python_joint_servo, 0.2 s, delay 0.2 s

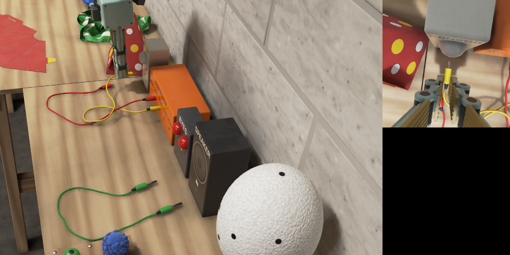R joints -47 66 61 -6 50 52, 750 741 65, 10 -2 -99, 0 -100 2, 10. Torso joints 162. Camera 464 -554 912, 29 73 -62, 95 -31 9
arm.servo_j([-0.828, 1.156, 1.065, -0.112, 0.870, 0.901])
arm.gripper.move(0.010)
torso.move(0.162)

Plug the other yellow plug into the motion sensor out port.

arm.servo_j([-0.814, 1.175, 1.037, -0.107, 0.858, 0.886])
arm.gripper.move(0.000)
